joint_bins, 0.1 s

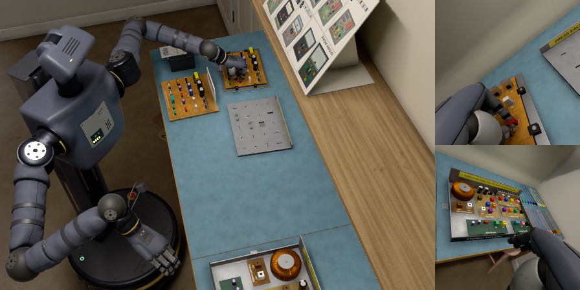R joints 68 57 -46 113 -119 92 -136, 542 -281 224, 0 0 -100, 100 0 0, 96, tips 15 -12 123, 21 106 124, 4 106 125, -13 107 122, -28 104 102. L joints 108 125 -121 110 44 -46 49, 300 650 27, 8 6 -99, -71 -69 -10, 0, tips 14 -40 123, 16 -55 127, 6 -45 62, -10 -43 56, -22 -42 51. Torso joints 635. Base. Camera 1069 -729 1486, -35 53 -77, 87 50 -6

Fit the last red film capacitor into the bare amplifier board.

128 128 128 128 128 128 128 255 128 128 128 128 128 128 128 128 128 128 128 128 128 128 128 128 128 128 128 128 128 128 1 128 128 128 128 128 128 128 128 128 128 128 128 128 128 128 128 128 128 128
